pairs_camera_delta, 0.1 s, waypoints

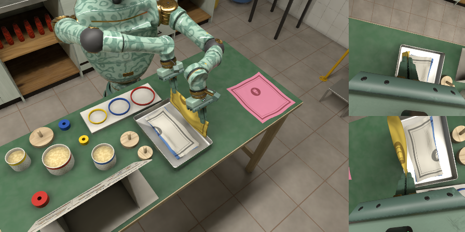R 3 -118 1232, 20 82 53, -80 45 -39, 2. L 123 17 1138, 20 83 52, -81 44 -39, 2. Base. Camera 1905, 5 -60 -80

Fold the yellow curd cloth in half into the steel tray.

R: position x=+1 y=+0 z=+1 grip=-2 | L: position x=+1 y=+0 z=+0 grip=-2 | base forward=+0 left=+0 turn_left=+0.0
